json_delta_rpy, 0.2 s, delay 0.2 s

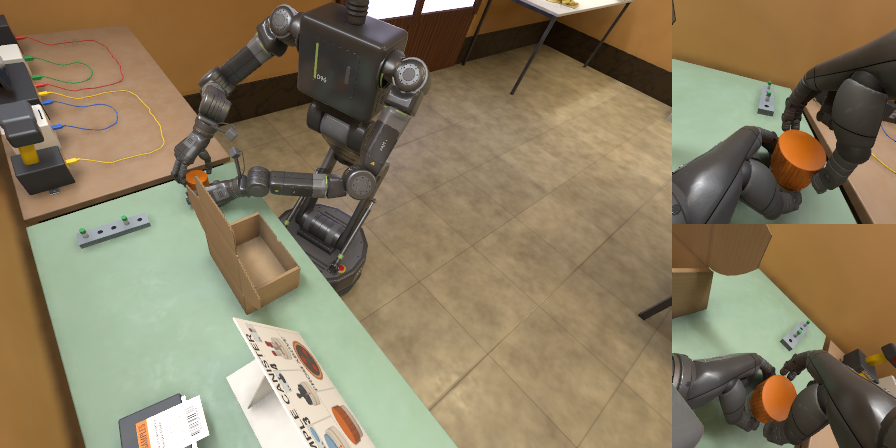R 477 -204 880, 0 0 -100, 99 -17 0, 68, tips 15 5 124, 24 88 125, 7 88 126, -10 41 61, -22 40 55. L 478 -199 821, -14 -80 -59, -98 17 0, 51, tips 15 -14 124, 23 -80 125, 6 -80 125, -10 -43 56, -22 -41 51. Base. Camera 964 510 1648, -60 -27 -76, -55 83 14

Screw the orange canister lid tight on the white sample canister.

{"right": {"position": {"x": -0.4, "y": 0.3, "z": 1.1}, "rotation": {"roll": 0.0, "pitch": 0.0, "yaw": 19.5}, "grip": 0.70, "ring": {"ring_x": 0.0, "ring_y": -0.2, "ring_z": 1.3}}, "left": {"grip": 0.38, "thumb": {"thumb_x": -1.7, "thumb_y": -0.1, "thumb_z": -0.2}}}
